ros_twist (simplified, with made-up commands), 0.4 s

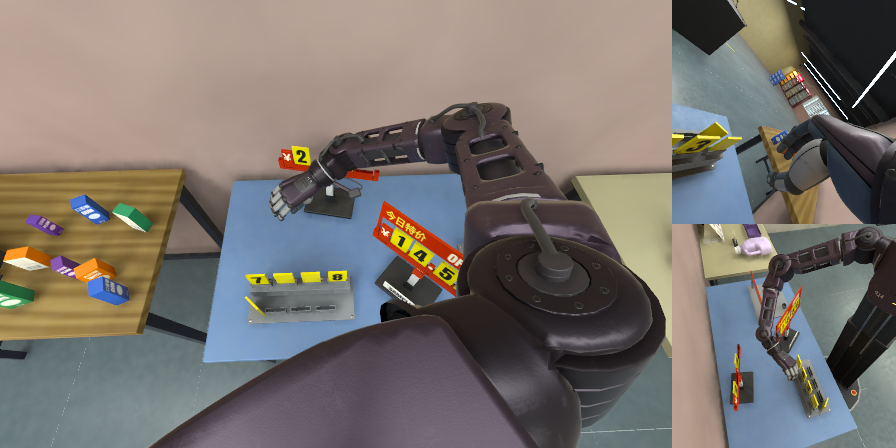R 468 -109 275, 19 42 -89, -19 90 38, 25, tips 12 20 104, 18 58 105, 3 58 105, -10 58 102, -23 60 92. Base. Camera 108 -36 853, 42 -24 -88, -50 -87 0

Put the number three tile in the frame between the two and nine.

twist: {linear: {x: -0.037, y: 0.056, z: -0.042}, angular: {x: -0.20, y: -0.21, z: 0.63}}
gripper: {position: 0.025}
thumb: {thumb_x: 0.000, thumb_y: 0.000, thumb_z: 0.000}
index: {index_x: 0.000, index_y: 0.000, index_z: 0.000}
middle: {middle_x: 0.000, middle_y: 0.000, middle_z: 0.000}
ring: {ring_x: 0.000, ring_y: 0.000, ring_z: 0.000}
little: {little_x: 0.000, little_y: 0.000, little_z: 0.000}
cmd_vel: {linear: {x: 0.000, y: 0.000}, angular: {z: 0.000}}
